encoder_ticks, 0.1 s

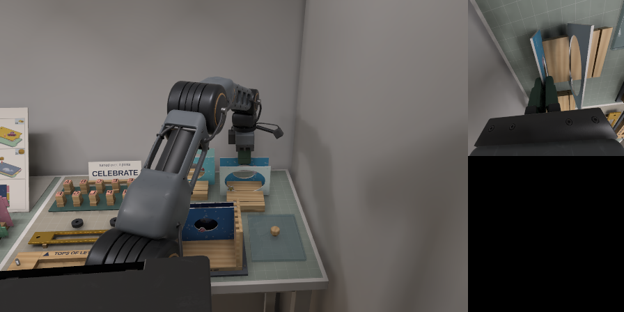R joints 23 51 61 0 67 -108, 606 -233 104, 1 -1 -100, -100 8 -1, 5. Torso joints 516. Camera -345 -112 632, 88 -8 -48, -9 -100 0
2309,2634,2742,2044,2811,815,5,516

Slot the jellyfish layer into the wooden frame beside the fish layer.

2309,2634,2742,2044,2810,815,0,516
